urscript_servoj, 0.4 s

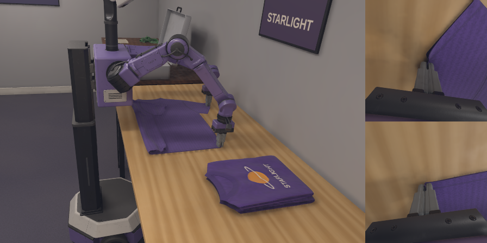R joints 131 16 -11 90 8 -48 -93, 512 -402 814, -4 0 -100, -100 0 4, 5. L joints 95 4 55 40 96 88 -87, 646 105 814, -4 0 -100, -100 1 4, 3. Torso joints 688. Base. Camera -50 -1514 1494, 28 86 -42, 96 -28 6
servoj([2.2868, 0.2840, -0.1889, 1.5722, 0.1356, -0.8380, -1.6198]) # right
rq_move(243) # right
servoj([1.6495, 0.0672, 0.9560, 0.6952, 1.6736, 1.5434, -1.5183]) # left
rq_move(248) # left
set_torso([0.688])
set_base([0.000, 0.000, 0.0000])

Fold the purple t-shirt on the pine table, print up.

servoj([2.3035, 0.2917, -0.1929, 1.5879, 0.1356, -0.8316, -1.6223]) # right
servoj([1.6856, 0.0931, 0.9591, 0.7589, 1.6713, 1.5454, -1.4919]) # left
rq_move(246) # left
